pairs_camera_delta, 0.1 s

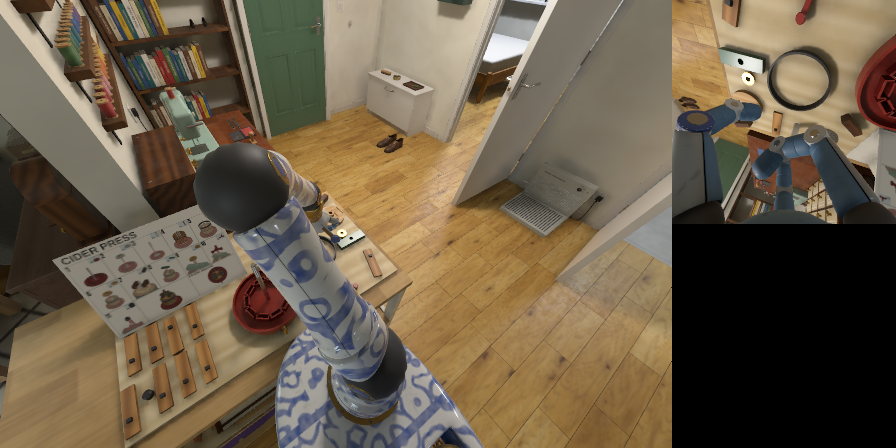R -58 27 831, 5 37 93, -97 26 -5, 46, tips 0 -36 139, -18 -10 95, -31 18 147. Base. Camera 853, 0 -66 -75

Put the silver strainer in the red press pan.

position x=-52 y=+3 z=+35 rotation rx=+3.5 ry=+0.7 rz=+3.2 grip=-1 index index_x=+0 index_y=+0 index_z=+1 middle middle_x=+0 middle_y=+0 middle_z=+0
